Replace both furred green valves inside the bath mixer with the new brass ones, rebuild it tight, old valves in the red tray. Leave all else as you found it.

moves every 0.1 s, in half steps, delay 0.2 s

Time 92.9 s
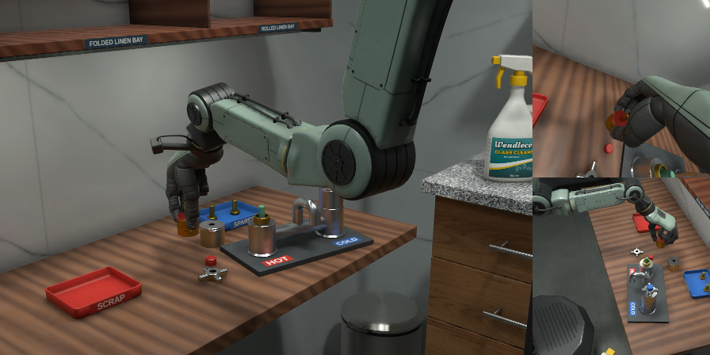C517 R459612545500600500461500592030t520530648i532579650m508580650r487552567e529557452

R500538500t509551476i495474490e500542500
R500528500e500542500
R500512500e500526500
hold
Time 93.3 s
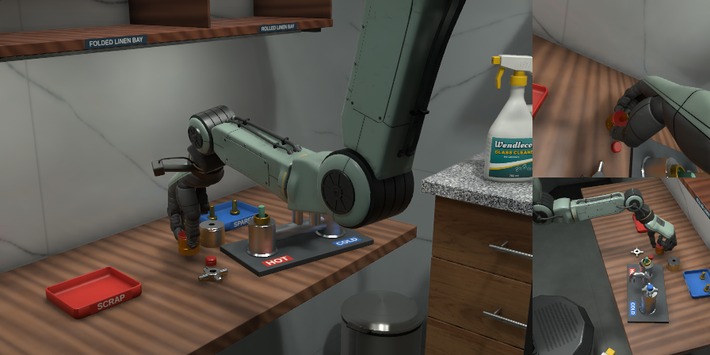C517 R459621545500600500461500592031t521530648i531579650m508580650r487552567e529567452

hold
Rt503552476m499475488
hold
hold
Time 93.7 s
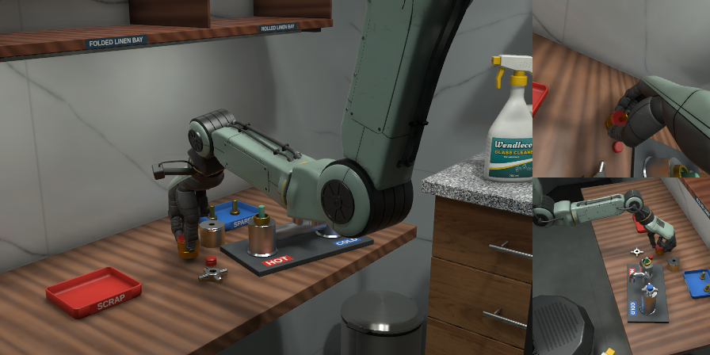C517 R459622545500600500461500592030t525529649i530579650m508578650r487552567e529570452

R500504500
R500510500t502552476
R500512500
R500512500
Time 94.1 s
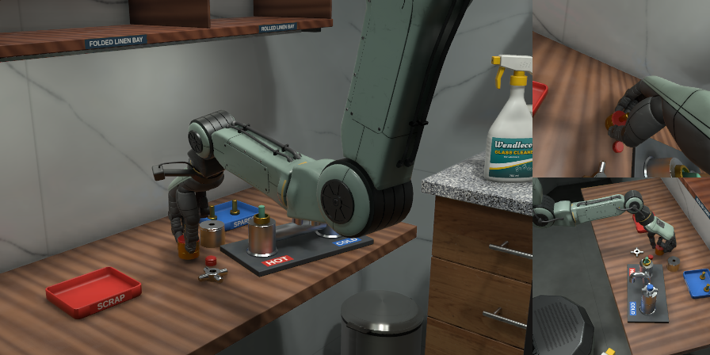C517 R459623545500600500461500592030t524529649i530579650m507578650r487552567e529570452

R501508498
hold
Rt502552476
hold
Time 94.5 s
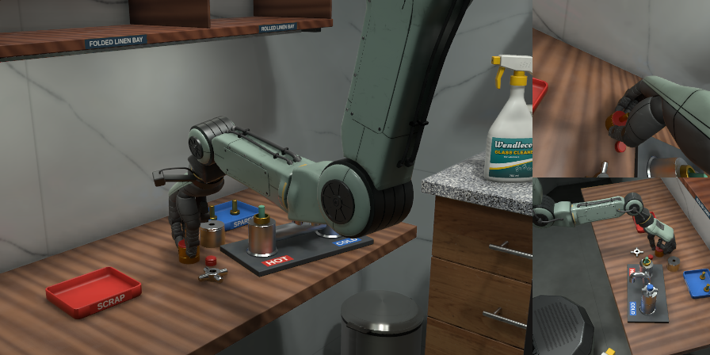C517 R459625545500600500461500592030t523529649i530579650m507579650r487552567e529570452

R500502500t501545481i498478492m500478490
Rt500520495i499490498m500490497
Rt501500500i499500500m500499500
R500502500500498500500t501499500i499501500m499500500
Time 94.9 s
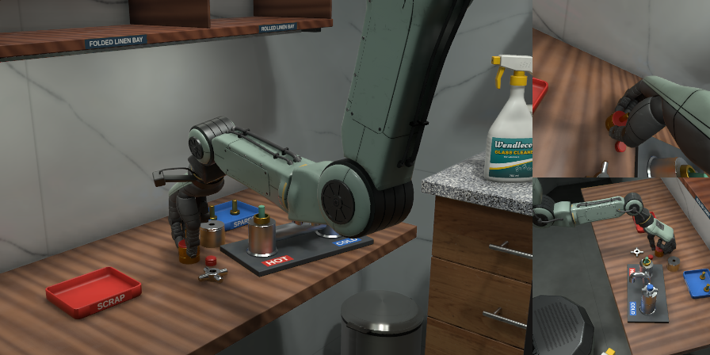C517 R459625545500600500461500592031t522529648i530579650m508579650r487552567e529570452

hold
R500502500500498500500t501500500i500501500m500500499
R501500498t500499500i500502500m500502500
R501486498t499496500i500506500m500506500r500499502
